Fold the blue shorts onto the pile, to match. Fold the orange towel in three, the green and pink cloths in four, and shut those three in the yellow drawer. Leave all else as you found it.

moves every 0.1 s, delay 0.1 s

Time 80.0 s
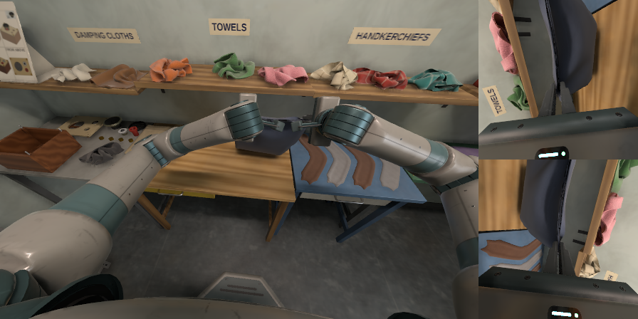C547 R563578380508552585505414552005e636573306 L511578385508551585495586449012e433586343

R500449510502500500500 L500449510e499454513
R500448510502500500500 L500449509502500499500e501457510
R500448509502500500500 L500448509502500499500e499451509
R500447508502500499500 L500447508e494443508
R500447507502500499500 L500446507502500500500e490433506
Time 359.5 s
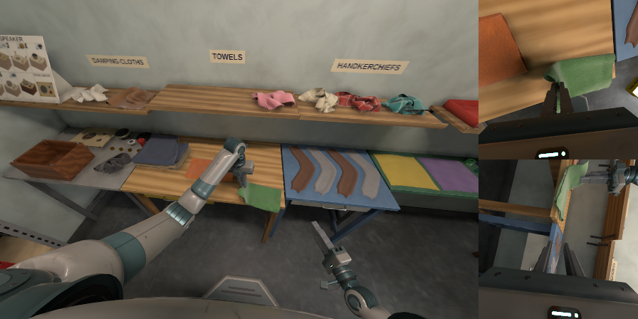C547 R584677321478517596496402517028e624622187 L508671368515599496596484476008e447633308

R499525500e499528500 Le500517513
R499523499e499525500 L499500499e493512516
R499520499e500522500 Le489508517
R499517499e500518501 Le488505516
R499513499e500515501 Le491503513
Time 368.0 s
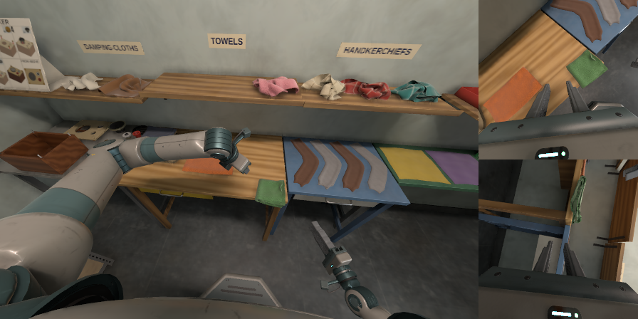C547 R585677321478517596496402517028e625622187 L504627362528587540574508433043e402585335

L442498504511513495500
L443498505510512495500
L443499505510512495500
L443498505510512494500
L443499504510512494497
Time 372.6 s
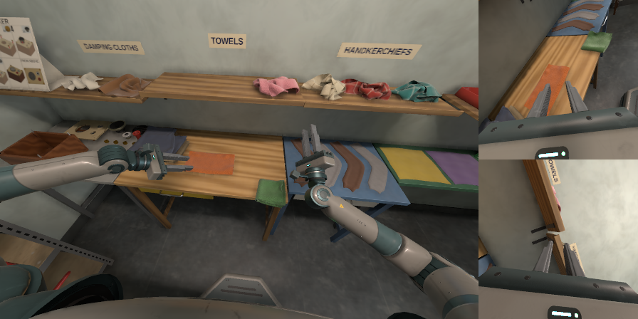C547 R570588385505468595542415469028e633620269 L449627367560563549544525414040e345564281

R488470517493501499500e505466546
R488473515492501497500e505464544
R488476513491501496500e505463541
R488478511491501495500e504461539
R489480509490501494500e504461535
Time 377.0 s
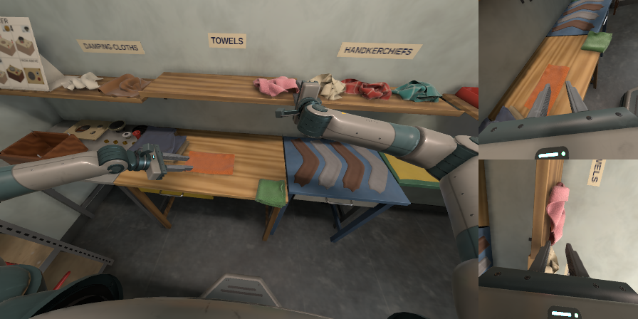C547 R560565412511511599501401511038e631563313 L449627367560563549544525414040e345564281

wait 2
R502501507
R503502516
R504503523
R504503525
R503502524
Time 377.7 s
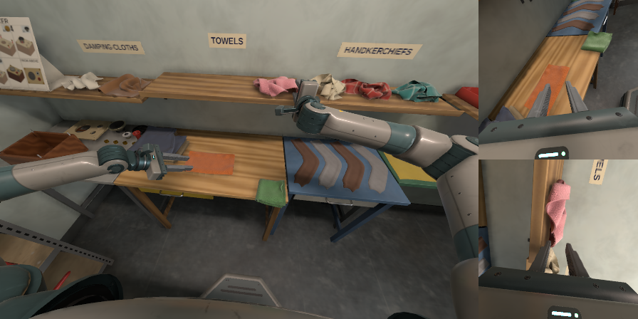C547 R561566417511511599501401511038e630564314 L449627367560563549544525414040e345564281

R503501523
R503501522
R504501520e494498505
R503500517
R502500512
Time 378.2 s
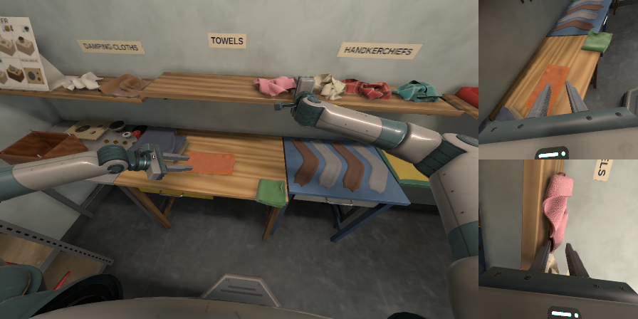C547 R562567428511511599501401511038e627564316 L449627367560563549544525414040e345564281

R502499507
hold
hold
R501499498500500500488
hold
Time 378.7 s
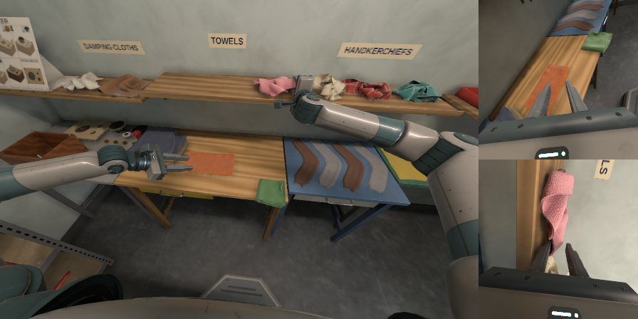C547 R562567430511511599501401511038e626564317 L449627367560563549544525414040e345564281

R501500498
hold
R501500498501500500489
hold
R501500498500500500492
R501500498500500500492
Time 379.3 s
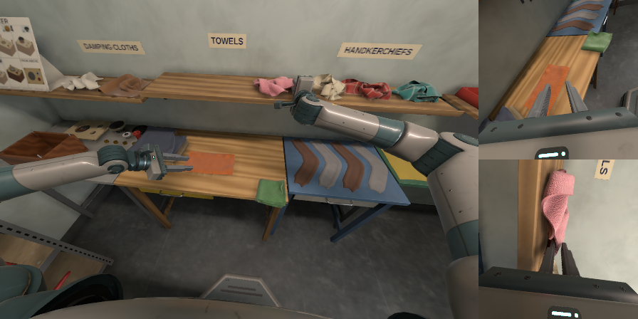C547 R562567430511510599501401510015e626564317 L449627367560563549544525414040e345564281

R501500498
R501500498
hold
hold
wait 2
R500492498499499501500
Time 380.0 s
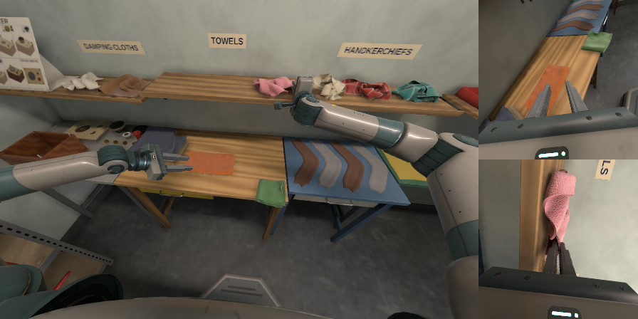C547 R562568429511511599501401511006e626564316 L449627367560563549544525414040e345564281

R500484498
R499475498498498501500
R498471499497498501500
R497465499495497502500
R495459498494497503500e501465503
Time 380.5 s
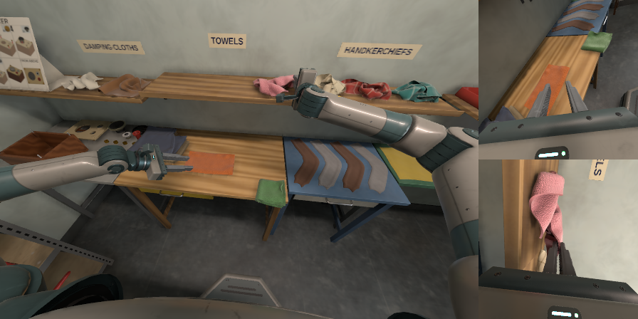C547 R561561429509513599501401513006e627560317 L449627367560563549544525414040e345564281

R493452497492496504500e499459504
R491447495492495504500
R489444494491495504500
R487443493491495504500
R487442492491495504500
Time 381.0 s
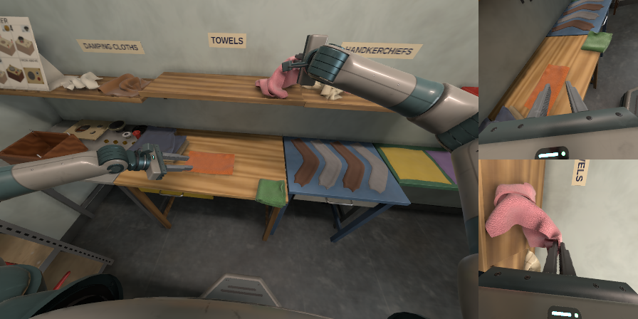C547 R557539428501525597505403525006e626542318 L449626367560563549544525414040e344564281

R487443490491494504500
R486442487491494504500
R485443485491494504495e487454500
R484443483490494504500e485456500
R483445481490494504500e483458500
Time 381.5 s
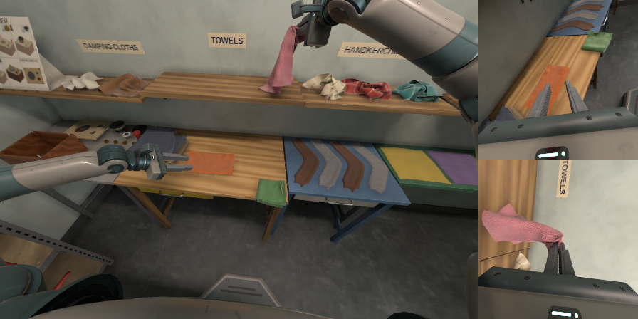C547 R551517424493537593508408537004e622525318 L449627367560563549544525414040e344564281

R481449479490494504500e483464500
R480454477491495504500e482466500
R480459475491495503500
R478463472491495503500
R477465469492495503500
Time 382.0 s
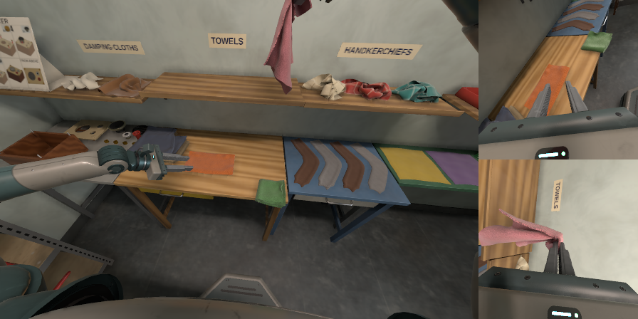C547 R543500416484548586509414549004e616511318 L449627367560563549544525414040e345564281

R474468466492495504500
R474471464492496504500
R473474463491496503500
R473479464492496503500
R473485465492495503500
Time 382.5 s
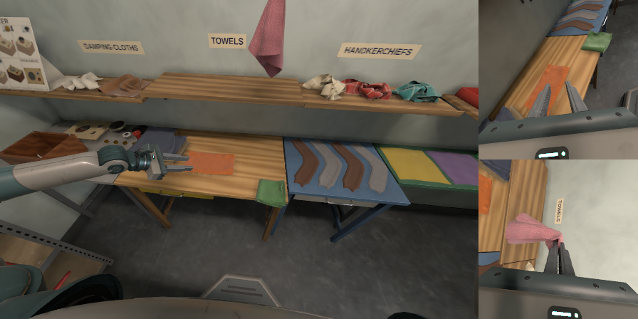C547 R534489404477555580510419558004e610503317 L449627367560563549544525414040e345564281

R474493467493496503500
R475499469494497503500
R475505470495497502500
R475510471495498502500e493497502
R475515472496497501500e494499502
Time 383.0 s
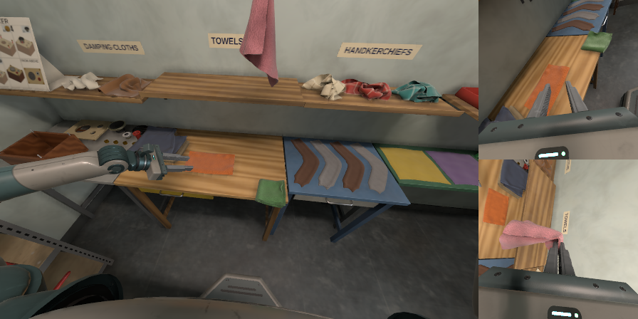C547 R523488392472561574509425565004e606498317 L449627367560563549544525414040e345564281

R475518473496498501500
R476521475496497501500
R477523477495498502500
R478525479495497502500
R479527481495498502500
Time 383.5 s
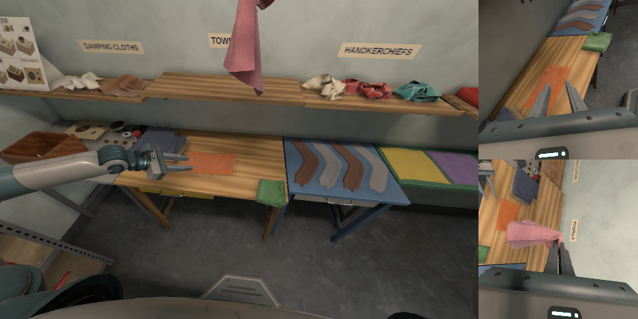C547 R513495382469564570509428569004e604498318 L449627367560563549544525414040e345564281

R480530483
R481534485497499501500
R481540486498498501500
R481545487
R481551488498499501500
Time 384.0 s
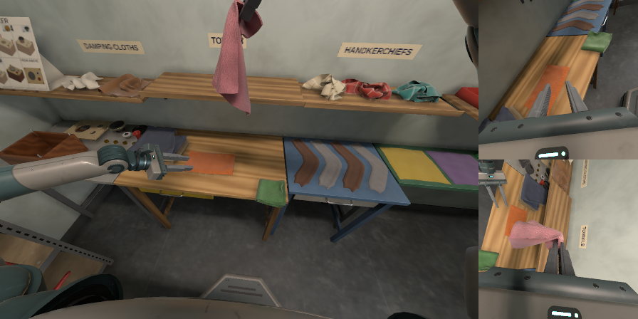C547 R505509377466566567508431572004e602503321 L449627367560563549544525414040e345564281

R482554489498499501500
R483556490
R485556491498499500500e497528512
R488553492498499500500
R491549494498499500500
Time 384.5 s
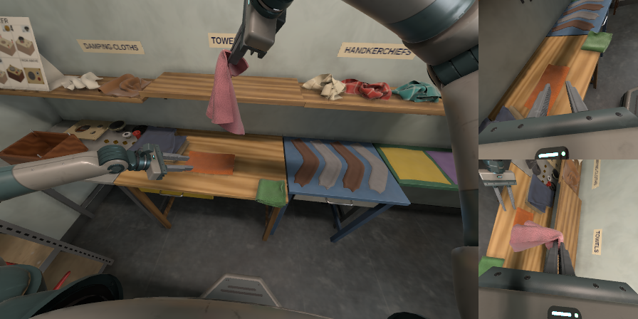C547 R497531373465567566508432573004e601514326 L449627367560563549544525414040e345564281

R493545496498499501500
R494540498
R496537498
R497536498
R497534498
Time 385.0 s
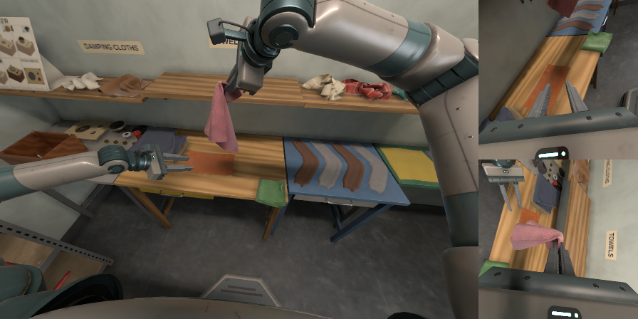C547 R494550372464567564508433574004e600526330 L449627367560563549544525414040e345564281

R497532499
R498530499
R498528499
R499527498
R500524499
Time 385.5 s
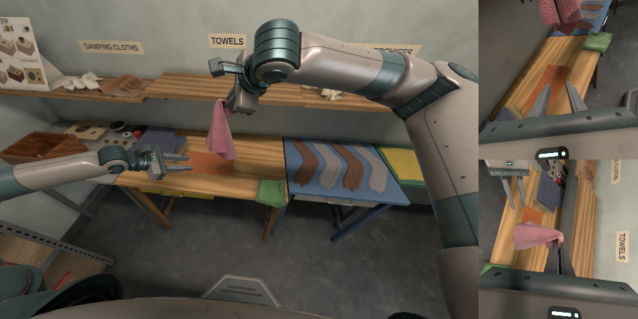C547 R493561373464568564508433574004e600533331 L449627367560563549544525414040e345564281

R501517498
hold
hold
hold
hold
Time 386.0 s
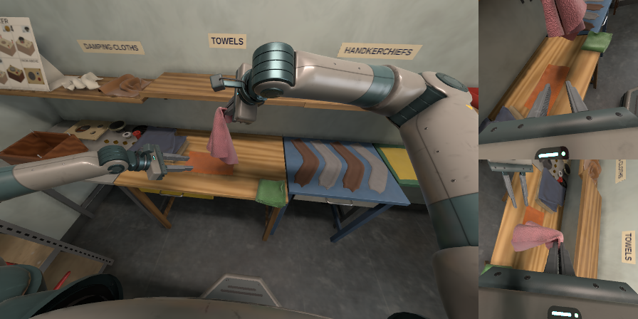C547 R493567372464567564508433574004e600538332 L449627367560563549544525414040e345564281

hold
R501499499500500500500
hold
hold
hold
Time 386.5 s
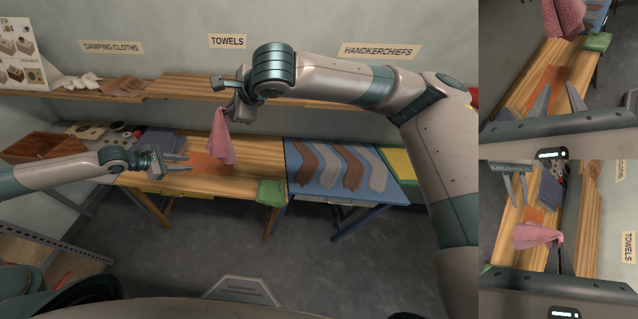C547 R493567373464567564508433574004e600538332 L449627367560563549544525414040e345564281

hold
hold
hold
hold
hold
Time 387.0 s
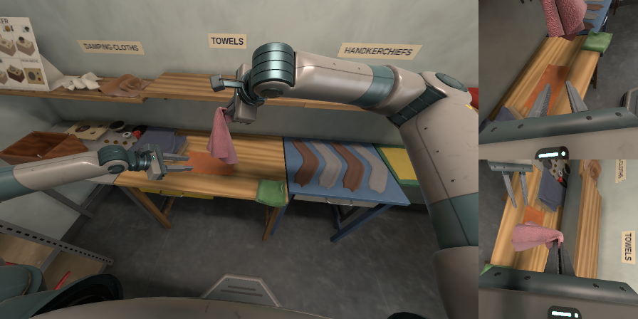C547 R493567373464567565508433574004e600538332 L449627367560563549544525414040e345564281

hold
hold
hold
hold
hold
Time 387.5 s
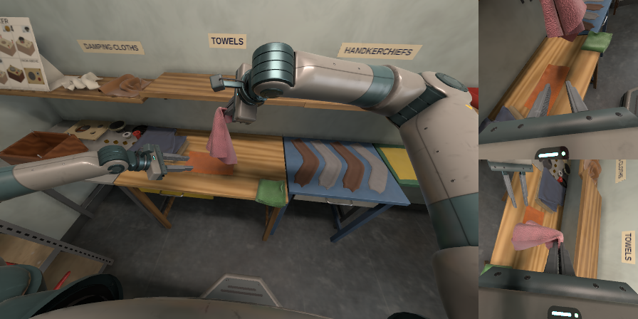C547 R493567373464567565508433574004e600538332 L449627367560563549544525414040e345564281

hold
hold
hold
hold
hold
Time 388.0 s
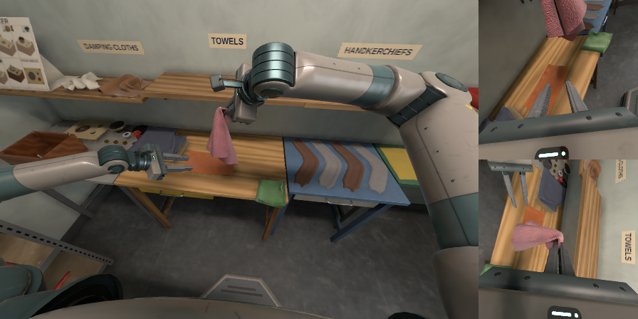C547 R493567373464567565508433574004e600538332 L449627367560563549544525414040e345564281

hold
hold
R502501498496505498500
R502504497493509496500
R502506496490513494500
R502507495489515493500
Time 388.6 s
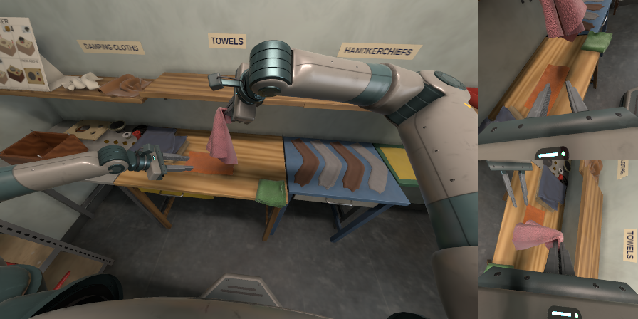C547 R493568372469571563510436576004e596535333 L449627367560563549544525414040e345564281

R503508495488515493500
R504509495488515493500
R504509495488515494500
R504510495488516494500e469491505
R504510496488516494500e470491504
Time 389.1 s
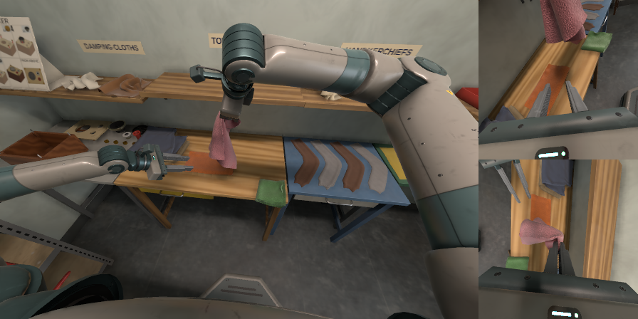C547 R494571371487581557519446582004e586531335 L449627367560563549544525414040e345564281

R503510495488515493500e471484502
R503510495488515493500e473479500
R504511495488515493500e474474498
R504511495489515494500e474475497
R504511495489515494500e474483498
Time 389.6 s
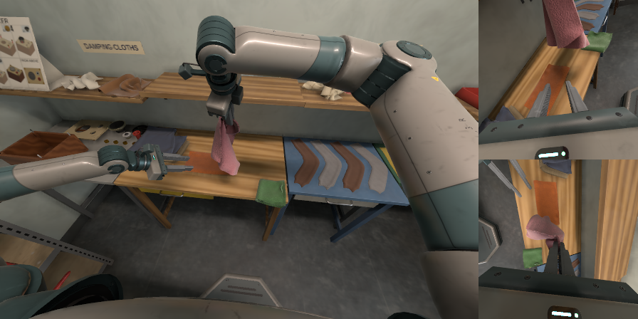C547 R495576370506590543532457584004e576524336 L449627367560563549544525414040e345564281

R504512495489515494500e474486498
R504512494489515494500e473488498
R505514494489515494500e474486497
R505514494489515494500e473489497
R505514495489515494500e474494498
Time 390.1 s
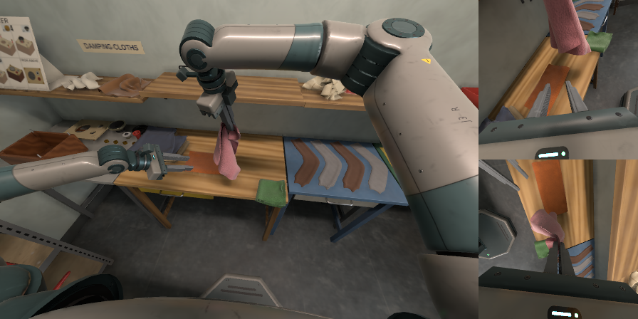C547 R496581368521594526546467582004e566517335 L449627367560563549544525414040e345564281

R504515495488515494500e471499499
R503515496489515494500e470501499
R502516497489515494500e470507500
R501518497493511496500
R501519498
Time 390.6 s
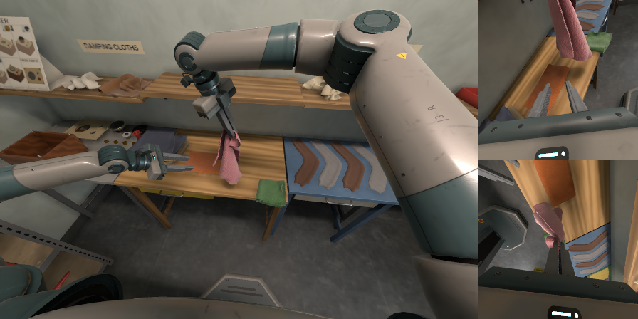C547 R497587367533594506560474576004e555516334 L449627367560563549544525414040e345564281

R500521498
R500521499
R498521498
R497519499
R495515499
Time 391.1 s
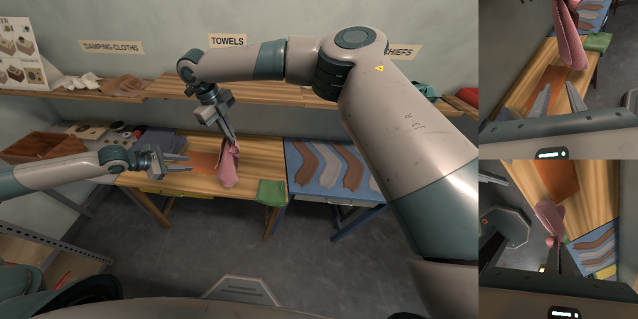C547 R497596367535594501563476573004e552521335 L449627367560563549544525414040e345564281

R494512499
R492510498
R489508497
R487507497
R486505497
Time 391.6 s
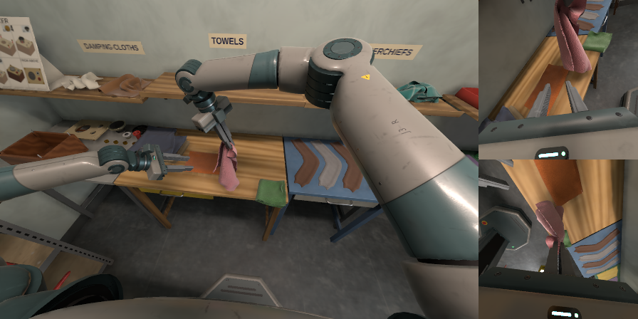C547 R494601367535594501563476573004e549525336 L449627367560563549544525414040e345564281

R489503497
hold
hold
hold
hold
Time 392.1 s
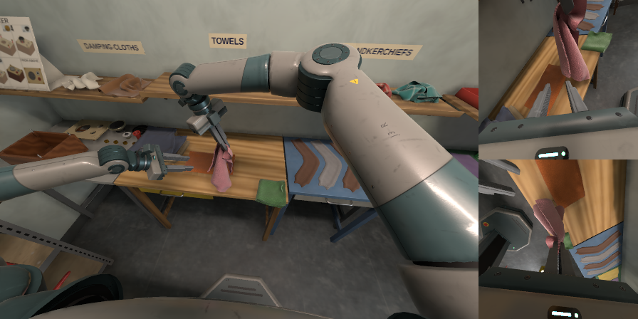C547 R490603366535594501563476573004e546527335 L449627367560563549544525414040e345564281

hold
hold
hold
hold
hold
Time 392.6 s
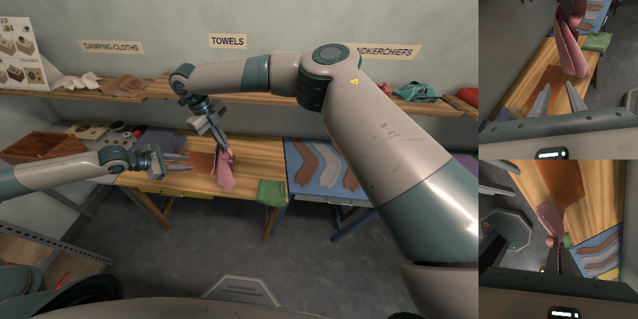C547 R490603366535594501563476574004e545527335 L449627367561563549544525414040e345564281

hold
hold
hold
hold
hold
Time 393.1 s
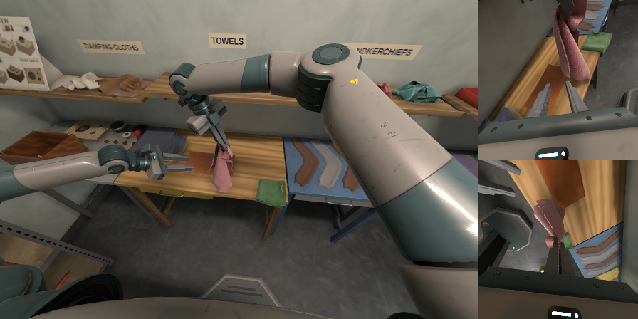C547 R490603366535594501563476574004e545527335 L449627367560563549544525414040e345564281

hold
hold
hold
hold
hold
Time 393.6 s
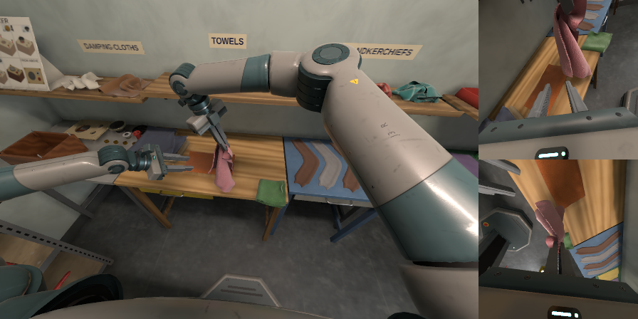C547 R490603366535594501563476574004e545527335 L449627367560563549544525414040e345564281

hold
hold
hold
hold
hold
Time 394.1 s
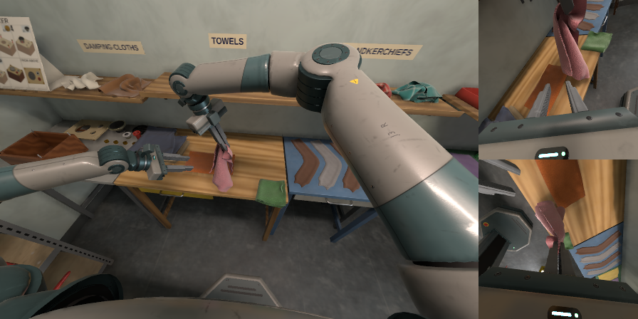C547 R490603366535594501563476574004e545527335 L449627367560563549544525414040e345564281

hold
hold
hold
hold
hold
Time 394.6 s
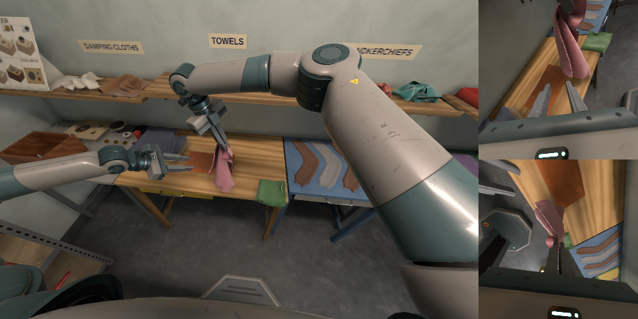C547 R490603366535594501563476574004e545527335 L449627367560563549544525414040e345564281

hold
hold
hold
hold
hold
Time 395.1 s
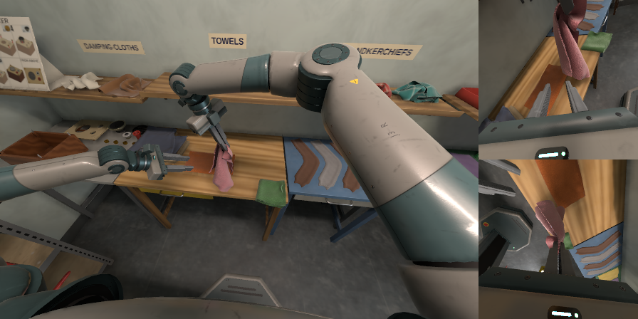C547 R490603366535594501563476574004e545527335 L449627367560563549544525414040e345564281

hold
hold
hold
hold
hold
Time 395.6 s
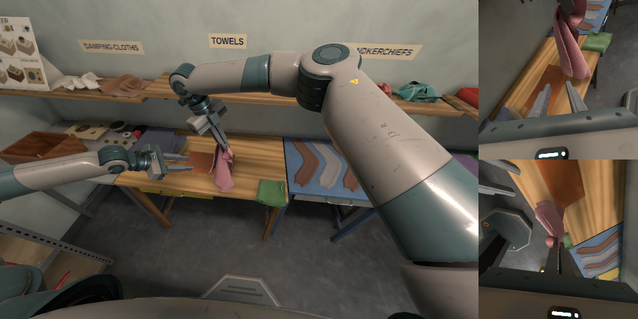C547 R490603366535594501563476574004e545527335 L449627367560563549544525414040e345564281

hold
L502500490502496500500
L503501482504491499500
L505502475506488498497
L508503475508486497500
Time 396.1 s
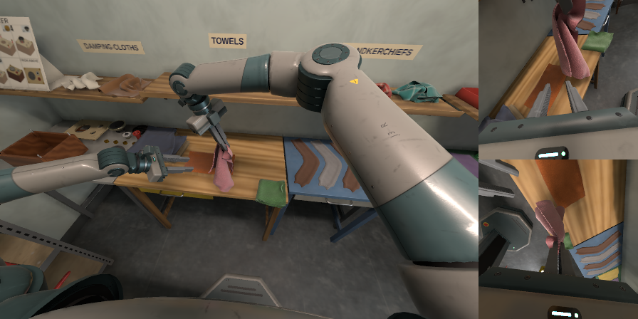C547 R490603366535594501563476574004e545527335 L449627365559562552547526416040e345565279

L512503479509485496500
L515505484510484495500
L519506491510483495500
L524509497510483495500e523564504
L529512503509484496496e531573508
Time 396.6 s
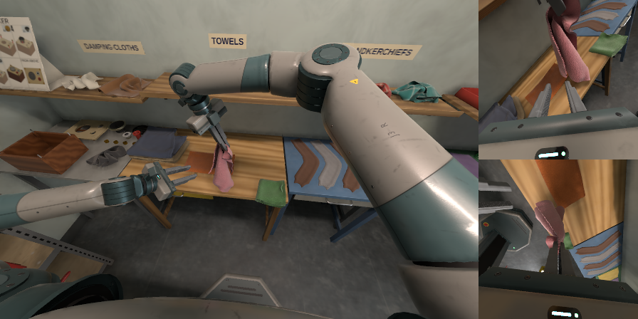C547 R490603367535594501563476574004e545527335 L454630357548552571566532432037e348581276

L531516508508485496500e539577509
Re496499499 L529517512507487497500e540568509
L523516515505491498500e534550510
L517514517e525531510
L513512519e518518512
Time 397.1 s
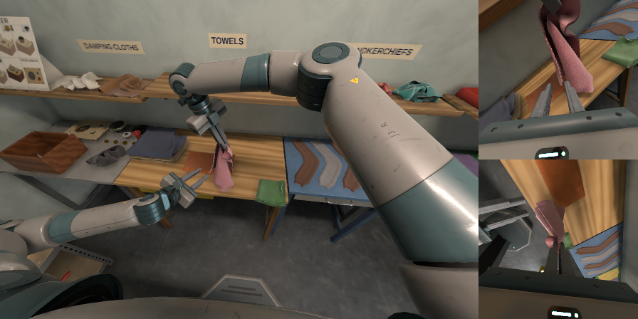C547 R490603367535594501563476574004e545526335 L464636361537543582577535447033e359602279

L511510521e514511513
L509509521
L508507519
L507505515
L506503510500500500468
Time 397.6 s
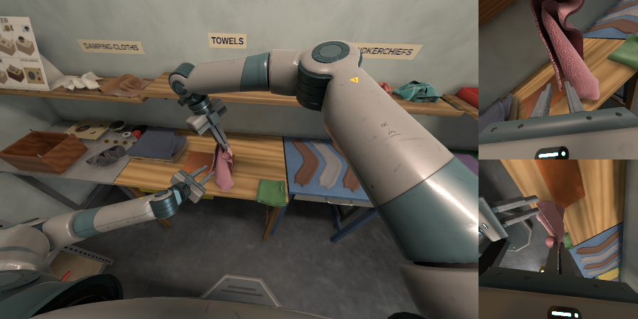C547 R490603366535594501563476574004e545526335 L469641370536542583578535449033e366608284

L505502504
hold
hold
hold
hold
